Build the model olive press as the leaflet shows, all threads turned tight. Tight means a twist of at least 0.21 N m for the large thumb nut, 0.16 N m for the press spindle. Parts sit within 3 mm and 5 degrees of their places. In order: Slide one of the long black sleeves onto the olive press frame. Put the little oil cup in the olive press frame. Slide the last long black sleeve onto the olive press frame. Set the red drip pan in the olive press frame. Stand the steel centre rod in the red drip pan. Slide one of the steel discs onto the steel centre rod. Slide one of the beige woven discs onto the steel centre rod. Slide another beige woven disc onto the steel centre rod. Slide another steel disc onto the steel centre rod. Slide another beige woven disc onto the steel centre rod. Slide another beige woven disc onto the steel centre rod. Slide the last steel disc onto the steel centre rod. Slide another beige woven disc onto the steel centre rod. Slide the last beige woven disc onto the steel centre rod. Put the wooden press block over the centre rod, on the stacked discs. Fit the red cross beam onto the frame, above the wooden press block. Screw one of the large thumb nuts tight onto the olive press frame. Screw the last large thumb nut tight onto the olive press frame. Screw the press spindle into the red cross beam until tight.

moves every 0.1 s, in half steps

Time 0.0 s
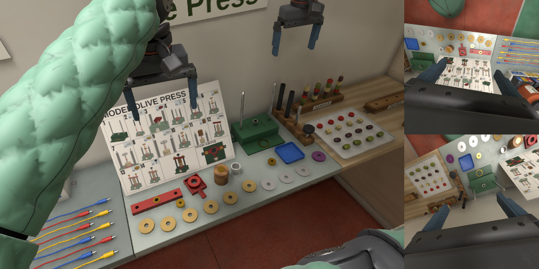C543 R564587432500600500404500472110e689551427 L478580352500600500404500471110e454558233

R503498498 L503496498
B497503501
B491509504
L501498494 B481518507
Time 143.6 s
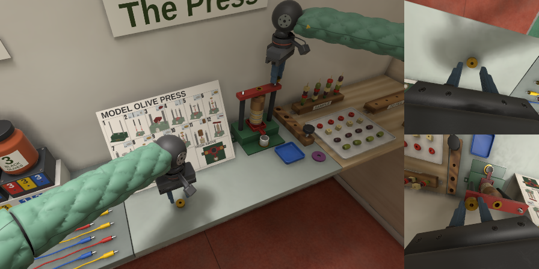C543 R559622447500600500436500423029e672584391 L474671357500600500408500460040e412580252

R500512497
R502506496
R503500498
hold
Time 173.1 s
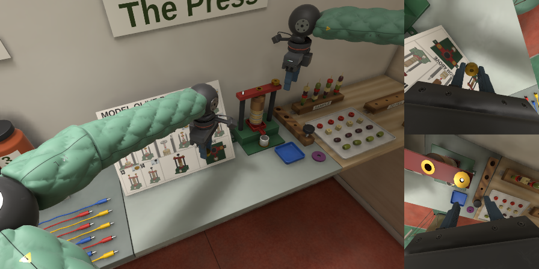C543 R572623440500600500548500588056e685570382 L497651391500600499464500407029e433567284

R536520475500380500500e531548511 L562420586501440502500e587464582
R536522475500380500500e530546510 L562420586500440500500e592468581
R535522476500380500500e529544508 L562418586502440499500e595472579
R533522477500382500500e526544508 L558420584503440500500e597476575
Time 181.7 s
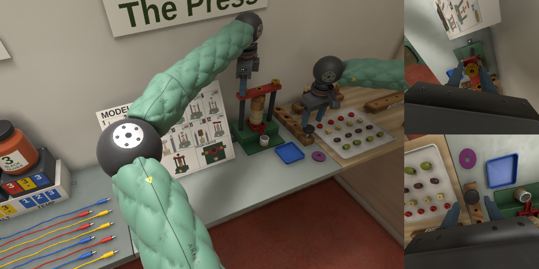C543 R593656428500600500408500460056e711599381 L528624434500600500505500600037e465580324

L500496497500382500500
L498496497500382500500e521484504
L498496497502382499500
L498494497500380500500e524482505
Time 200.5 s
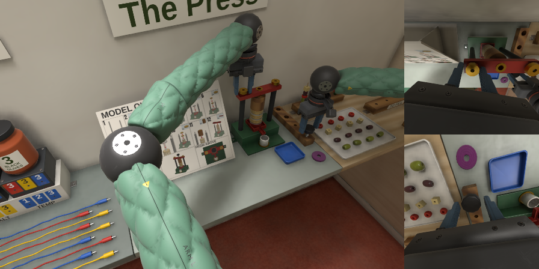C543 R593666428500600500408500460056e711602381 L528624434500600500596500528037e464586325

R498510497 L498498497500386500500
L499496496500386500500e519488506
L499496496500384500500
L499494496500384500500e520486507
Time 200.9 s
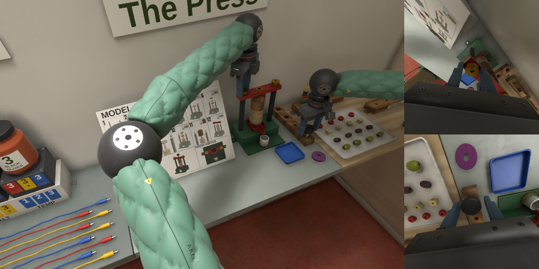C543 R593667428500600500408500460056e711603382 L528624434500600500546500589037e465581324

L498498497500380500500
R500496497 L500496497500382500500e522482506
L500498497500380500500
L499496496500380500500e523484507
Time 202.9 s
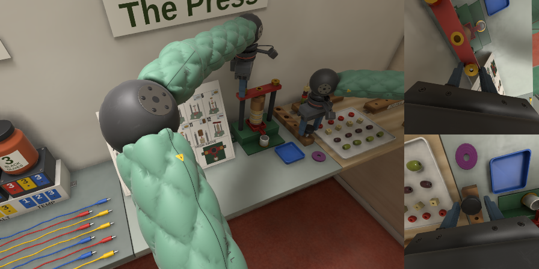C543 R593667428500600500408500460056e711603382 L528625434500600500476500403037e476557317

L500496497502504499482
L500496497502512499500
L498496497500552500500e501530522
L498498497500594500500
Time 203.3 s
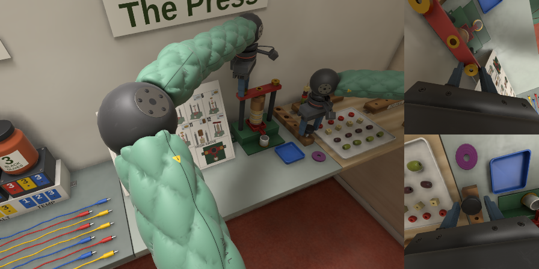C543 R593667428500600500408500460056e711603382 L528624434500600500454500411037e475558317

L498498497500618500500e489552528
L498500497500622500500
L498498497500620500500e495548526
L498498497500620500500
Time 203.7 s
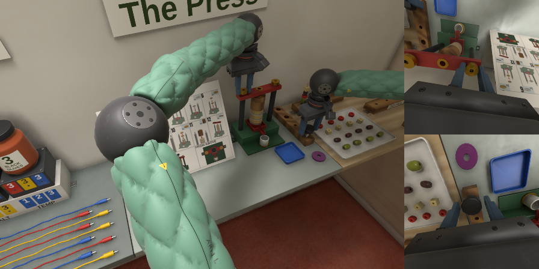C543 R593667428500600500408500460056e711603382 L529624434500600500402500478029e471565320

L498498497500620500500e499546526
L498498497500618500500
L498498497500618500500e503542523
L498498497500616500500
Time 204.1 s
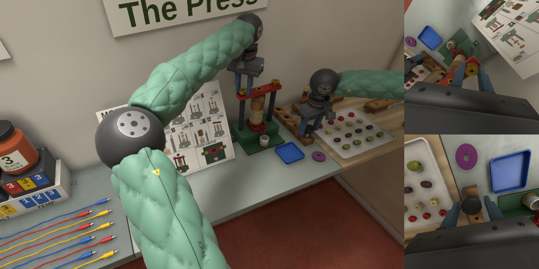C543 R593667428500600500408500460056e711603382 L529624434500600499419500559029e468572322

L498498497500616500500e504540522
L498498497500614500500
L498498497500616500500e506538521
L499498496500616500500
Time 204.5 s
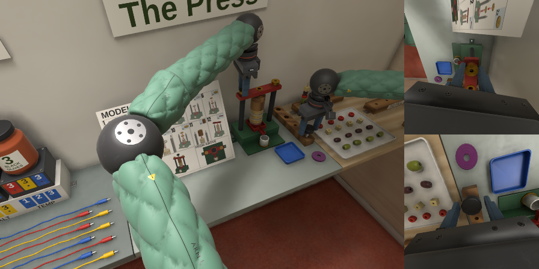C543 R593667428500600500408500460056e711603382 L529624434500600499488500599029e466578323

L499498496500614500500e507534520
L499498496500616500500
L499498496500594500500e510526517
L499498496500548500500
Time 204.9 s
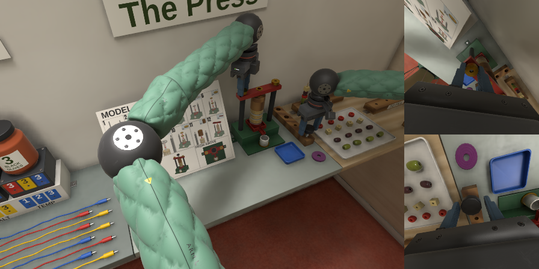C543 R593667428500600500408500460056e711603382 L528624434500600500555500583028e464582324

hold
hold
hold
L501498494500544500500
L501498494500588500500e509530518
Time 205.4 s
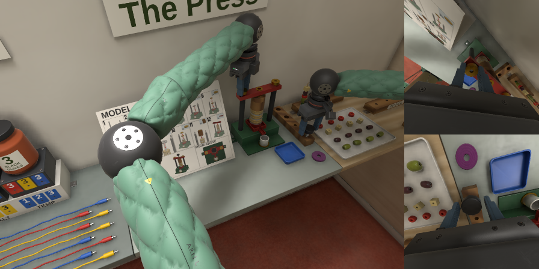C543 R593667428500600500408500460056e711603382 L528624434500600500565500576028e464583325

L500498493500610500500
L498498494500604500500e510528517
L498498494500570500500
hold
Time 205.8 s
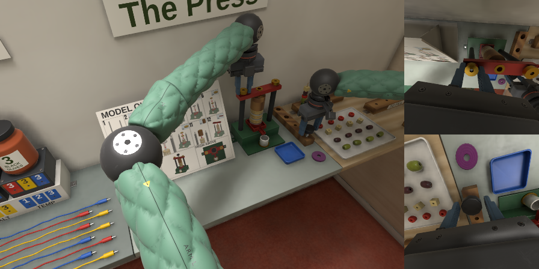C543 R593667428500600500408500460056e711603382 L529625434500600500598500520029e463586325

L498498497500506500500
L498498497
hold
R499498498500500500480 L498498497500498500529
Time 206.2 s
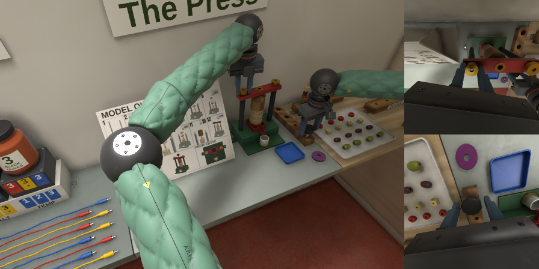C543 R593667428500600500408500460056e711603382 L529625434500600500599500517028e463587325

hold
hold
hold
R499496496
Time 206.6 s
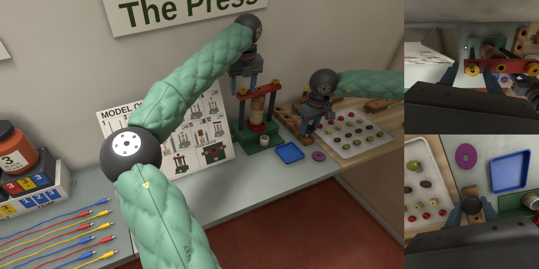C543 R593667428500600500408500460043e711603382 L528625434500600500598500518057e463587325

hold
R500492497500500500493 L499494496
R499480498 L498482494
R498462497 L496470485
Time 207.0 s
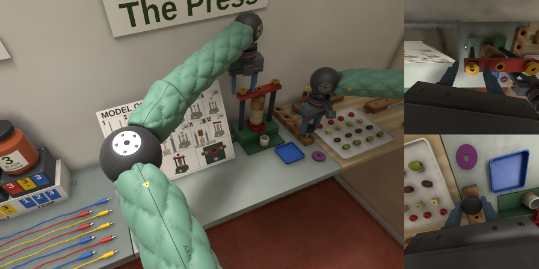C543 R593665428500600500408500460043e711603382 L528623434500600500598500518057e463586325

R496432498e485478504 L487458457
R492402499502498499500e480464503 L477454427
R476384501502492499500e464458509 L468452401e444482452
R459380506500488500500e448458517 L464456389e438484444
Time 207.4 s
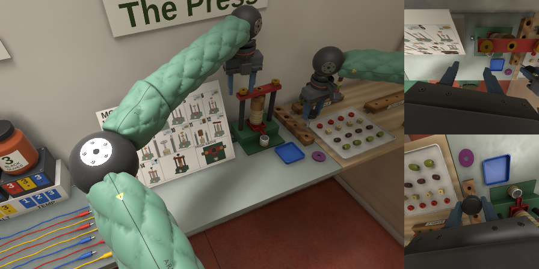C543 R590646428500600500410500457043e709596381 L524614418500600501598500518057e454582317

R440388513500482500500e427456526 L463460388e438488442
R424398520500476500500e410458530 L467464394e445494444
R411410522500472500500e397462533 L474470412e458496454
R405414524500470500500e389464532 L478474429
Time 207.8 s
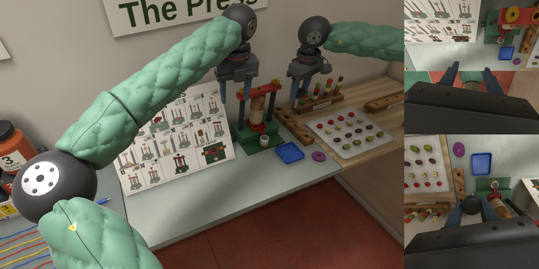C543 R574626433500600499418500442043e694586385 L518608399500600501598500518057e441578303

R403416524502470499500 L486482448
R403414524503470500500 L492488466
R406418521501470502500 L497494482
R410426520500472500500
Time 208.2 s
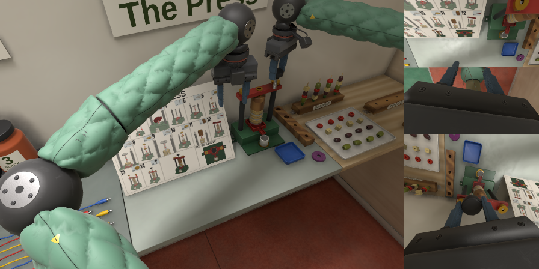C543 R554609438500600499433499426043e672578389 L516606393500600500598500518057e437577298

R426460516502478499500e403488511
R443492511503482500500e426502511
R468512507501490502500e453512511
R488518501
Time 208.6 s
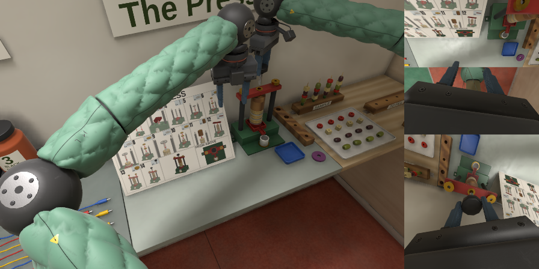C543 R543608440500600500441500419043e658576390 L516606393500600500598500518057e437577298

R502512499
hold
hold
hold
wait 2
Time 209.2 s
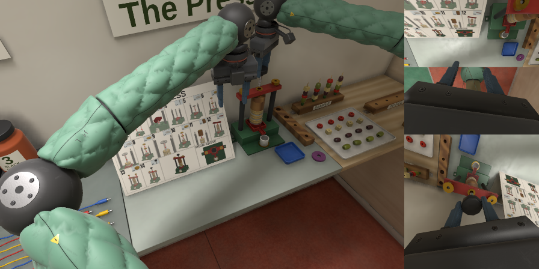C543 R544609440500600500441500419043e659577391 L516606393500600500598500518057e437577298

hold
R502498496 L502496499
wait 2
R500496497
hold
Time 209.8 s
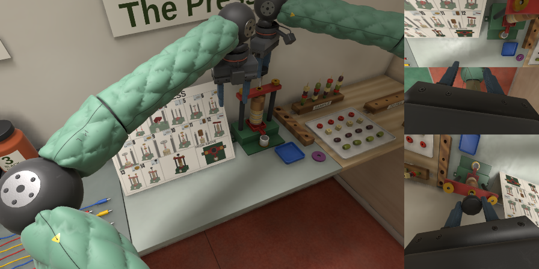C543 R544610440500600500441500419043e659577391 L516606393500600500598500518057e437577298

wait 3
L500498497
hold
R500500497
R499506496498500501500
R499512496
R498514497498500501500
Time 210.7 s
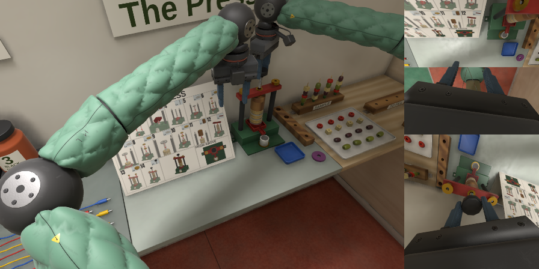C543 R544611440499600499441499419043e659578391 L516606393500600500598500518057e437577298

R499512498
R500506497
R502502496
hold
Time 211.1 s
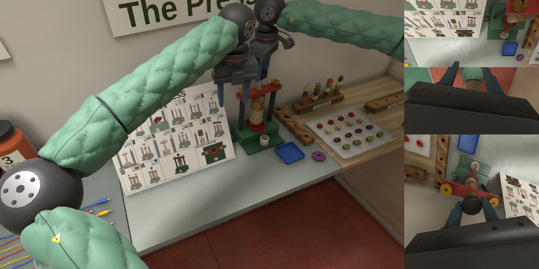C543 R544613440499600499441498419043e660579391 L516606393500600500598500518057e437577298

hold
R500502497500544500500
R500502497500590500500e486492498
R500502497500614500500
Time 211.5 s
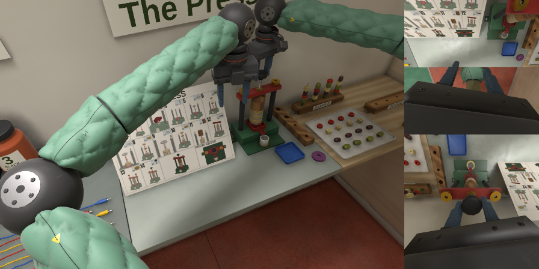C543 R544613440498600499414498448043e660577391 L516606393500600500598500518057e437577298

R500502497500616500500e486484495
R500502497500620500500
R500502497500620500500e484482495
R500502497500620500500
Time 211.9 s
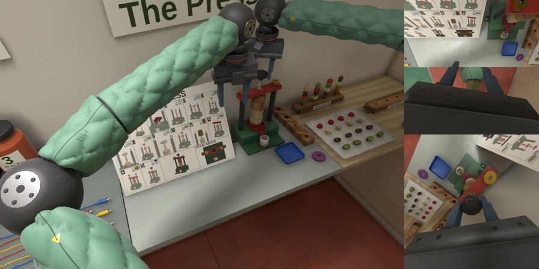C543 R544614440499600501405498530043e660572388 L516606393500600500598500518057e437577298

R500502497500620500500e480480493
R500502497500622500500
R500502497500618500500e478478491
R500502497500620500500
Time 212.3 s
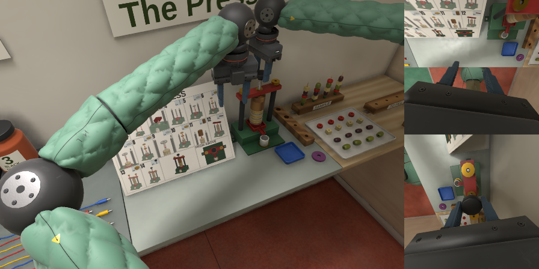C543 R544614440499600501460498591043e660566386 L516606393500600500598500518057e437577298

R499502496500620500500
R499502496500620500500e470476490
R500502497500620500500
R500502497499622498500
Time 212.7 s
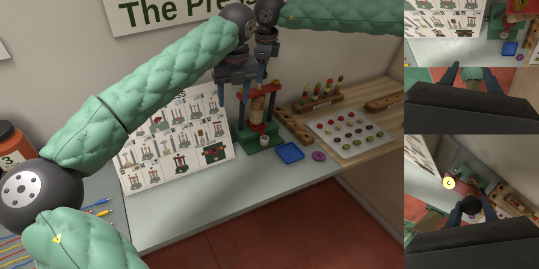C543 R544614440500600502543499590043e658559382 L516606393500600500598500518057e438577298

R500502497499618498500e464476489
R499502496499620498500
R499502496500622500500
R500502497500624500500e464474485
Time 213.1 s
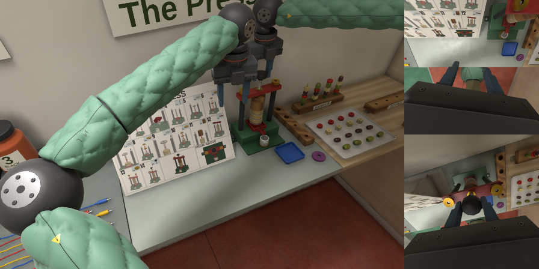C543 R544614440501600500596499526043e655552378 L516606393500600500598500518057e438577298

R500502497500624500500
R500502497500626500500
R500502497500626500500e457474483
R500502497500626500500
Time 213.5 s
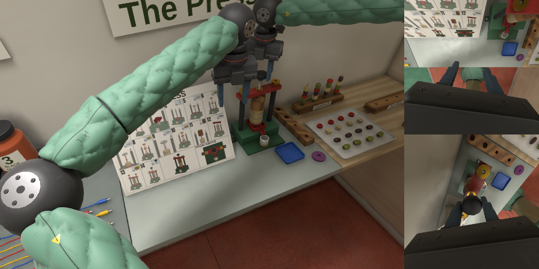C543 R544614440501600499581499442043e650544372 L516606393500600500598500518057e438577298

R500502497502628499500
R500502497500628497500e447470477
R500502497499626498500
R500502497500614500500
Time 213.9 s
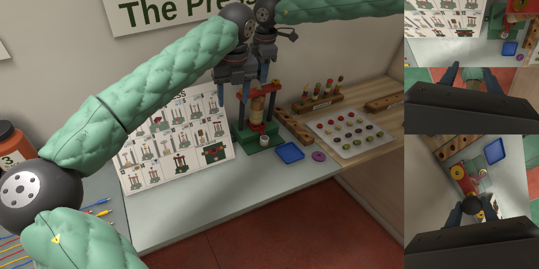C543 R544614440499600499505499400043e644535365 L516606393500600500598500518057e438577298

R500500497500572500500
R500500497499526498500
hold
hold
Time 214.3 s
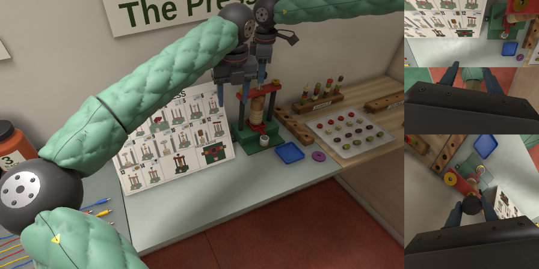C543 R544614440500600499484499401043e641532362 L516606393500600500598500518057e438577298

R500500497503496500510
R500498497503488500509e501530527
R500498497503450500500e532568561
R503496498500410500500
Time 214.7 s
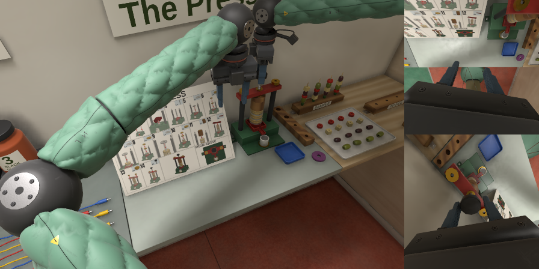C543 R543614440500600500507500400052e645536365 L516606393500600500598500518057e438577298

R506496501500386500500
R502496499500380500500
R499496496501378502500
R499496496500380500500
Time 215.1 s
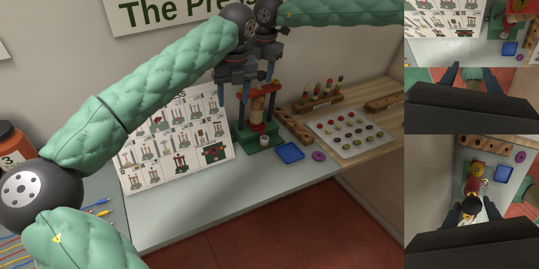C543 R544614440500600500580500439052e653547374 L516606393500600500598500518057e438577298

R500498497500380500500
R500498497500376500500e498552537
R500498497500380500500
R499498496500380500500
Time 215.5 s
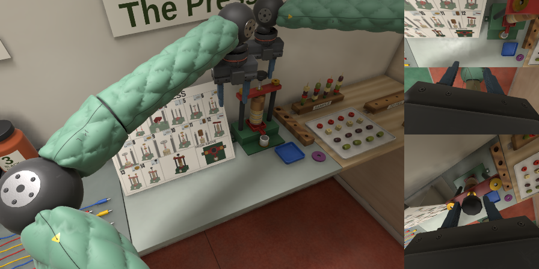C543 R544614440500600500597500523052e656555380 L516606393500600500598500518057e437577298

R502498496500380500500e493548528
R500496497500382500500
R499496496500388500500
R500498497500394500500e489534521
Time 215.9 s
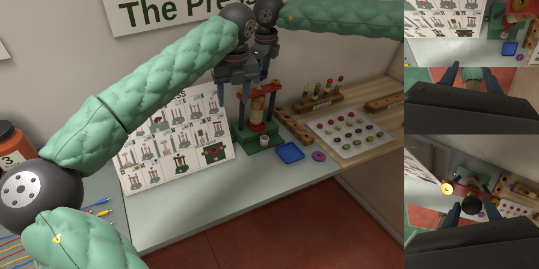C543 R544614440500600500549500587052e658563384 L516606393500600500598500518057e438577298

R500498497500396500500e485520514
R500496497500390500500
R499498496500384500500e484536519
R500498497498384501500
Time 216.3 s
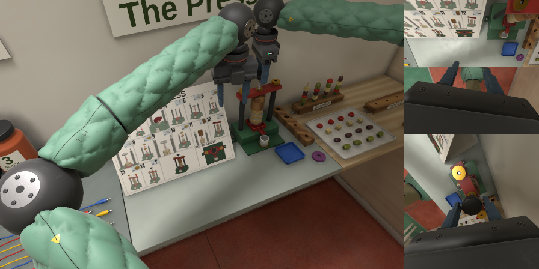C543 R544614440500600500472500596052e659567386 L516606393500600500598500518057e437577298

R499496498500384500500e484536519
R500498497500386500500
R499498496500384500500e483534518
R500498497500386500500
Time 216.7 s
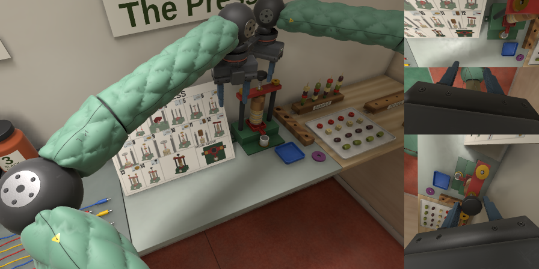C543 R544615440500600500411500546052e660572389 L516606393500600500598500518057e437577298

R500496497500384500500
R500496497500384500500e482534516
R500498497500384500500
R500496497500384500500e482528513
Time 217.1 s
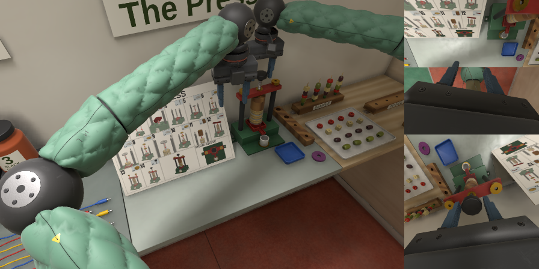C543 R544614440500600500406500465052e660578391 L516606393500600500598500518057e438577298

R500498497500390500500
R498496497500424500500
R499498496500468500500
hold
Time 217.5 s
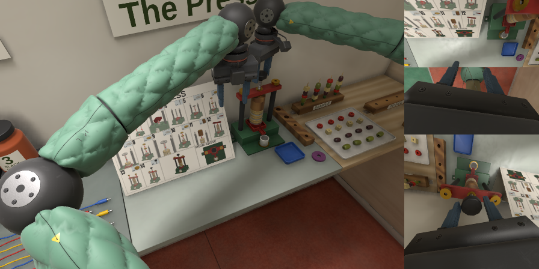C543 R544614440500600500430500428052e660581392 L516606393500600500598500518057e437577298

hold
R500496497502502499484
R499496498502512499500
R499498498500550500500
R500498497500588500500e483490498
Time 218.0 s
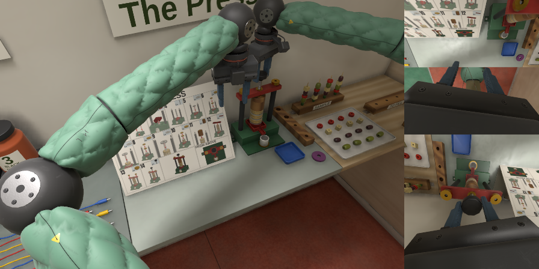C543 R544614440500600500421500439043e660580392 L516606393500600500598500518057e437577298

R500498497500612500500
R500498497500614500500e484484495
R500498497500618500500
R500498497500614500500
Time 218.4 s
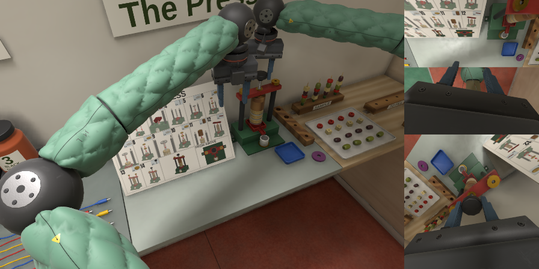C543 R544614440500600500401500515043e660575390 L516606393500600500598500518057e438577298

R500498497500616500500e482484496
R500498497500616500500
R500498497502616499500
R500498497502614499500e480482493
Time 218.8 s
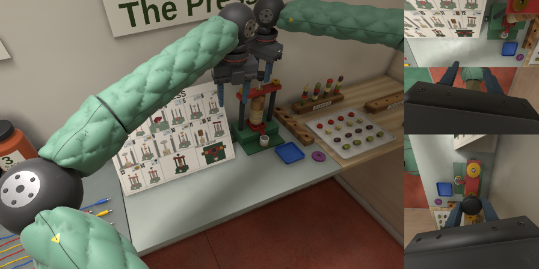C543 R544615440500600500445500583043e659570388 L516606393500600500598500518057e437577298

R500498497500614500500
R500498497500618500500e478478491
R500498497500618500500
R500498497500620500500e474476489
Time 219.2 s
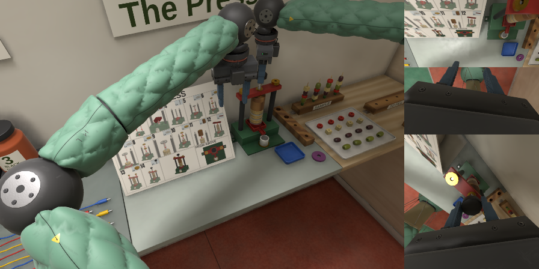C543 R544615440499600500525500597043e659564385 L516606393500600500598500518057e437577298

R500498497499618498500
R500498497499620498500
R500498497500622500500e472474489
R500498497500620500500
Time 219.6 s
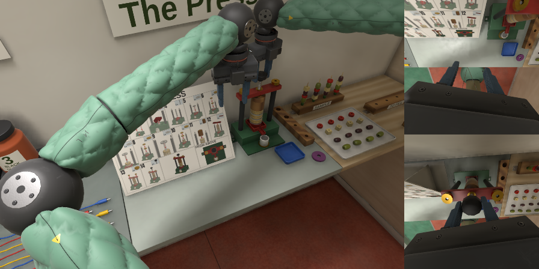C543 R544615440500600500590501544043e657557381 L516606393500600500598500518057e438577298

R500498497500620500500
R500498497500622500500e464472485
R500498497500622500500
R500498497500622500500
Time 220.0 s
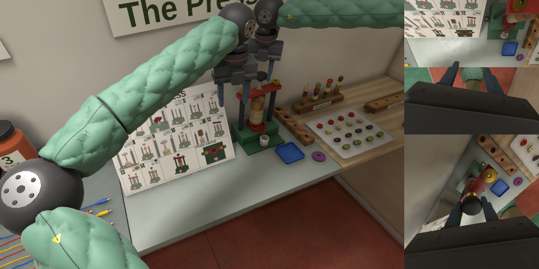C543 R544615440499600500592501461043e654548375 L516606393500600500598500518057e438577298

R500498497499622498500e457472483
R500498497499622498500
R500498497500622497500
R500498497500620497500
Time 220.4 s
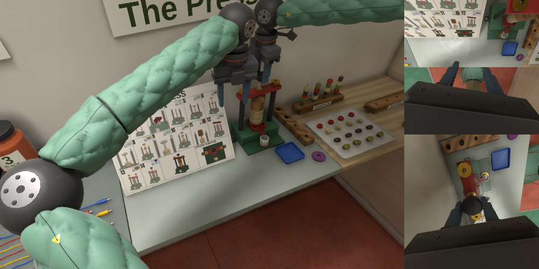C543 R544615440499600500530500405043e649540369 L516606393500600500598500518057e438577298

R500498497499600498500
R500498497500552500500
hold
hold
